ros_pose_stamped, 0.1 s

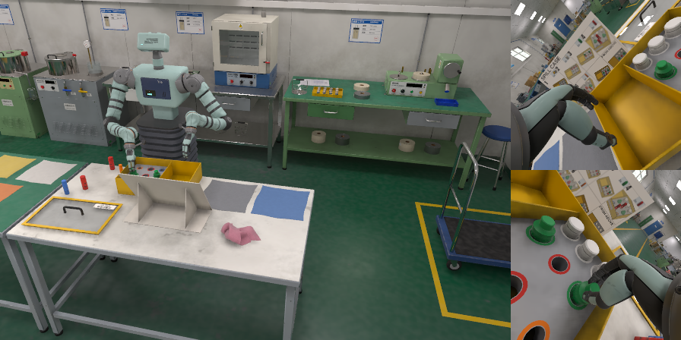R 465 -5 98, 0 0 -100, 95 31 0, 14, tips 13 25 104, 17 50 105, 3 53 105. L 389 309 198, 0 0 -100, -100 -5 -1, 60, tips 13 -3 105, 17 -76 105, 3 -76 105. Base. Camera 2229 1109 1232, -85 -18 -50, -22 98 1
right_pose: {position: {x: 0.4652, y: -0.0052, z: 0.0976}, orientation: {x: 0.587, y: 0.810, z: 0.002, w: 0.001}}
right_gripper: {position: 0.0141}
right_thumb: {thumb_x: 0.0133, thumb_y: 0.0249, thumb_z: 0.1040}
right_index: {index_x: 0.0175, index_y: 0.0502, index_z: 0.1047}
right_middle: {middle_x: 0.0034, middle_y: 0.0529, middle_z: 0.1052}
left_pose: {position: {x: 0.3894, y: 0.3094, z: 0.1983}, orientation: {x: -0.724, y: 0.690, z: 0.000, w: 0.003}}
left_gripper: {position: 0.0604}
left_thumb: {thumb_x: 0.0125, thumb_y: -0.0029, thumb_z: 0.1046}
left_index: {index_x: 0.0174, index_y: -0.0759, index_z: 0.1053}
left_middle: {middle_x: 0.0032, middle_y: -0.0759, middle_z: 0.1051}
base: {forward: 0.0000, left: 0.0000, turn_left: 0.000}

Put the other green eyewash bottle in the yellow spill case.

right_pose: {position: {x: 0.4650, y: -0.0051, z: 0.0927}, orientation: {x: 0.587, y: 0.810, z: 0.002, w: 0.002}}
right_gripper: {position: 0.0003}
right_thumb: {thumb_x: 0.0144, thumb_y: 0.0423, thumb_z: 0.0981}
right_index: {index_x: 0.0169, index_y: 0.0410, index_z: 0.1015}
right_middle: {middle_x: 0.0038, middle_y: 0.0458, middle_z: 0.1022}
left_pose: {position: {x: 0.3894, y: 0.3092, z: 0.1984}, orientation: {x: -0.724, y: 0.690, z: 0.000, w: 0.003}}
left_gripper: {position: 0.0601}
left_thumb: {thumb_x: 0.0126, thumb_y: -0.0027, thumb_z: 0.1046}
left_index: {index_x: 0.0176, index_y: -0.0750, index_z: 0.1059}
left_middle: {middle_x: 0.0032, middle_y: -0.0760, middle_z: 0.1050}
base: {forward: 0.0002, left: -0.0001, turn_left: 0.000}
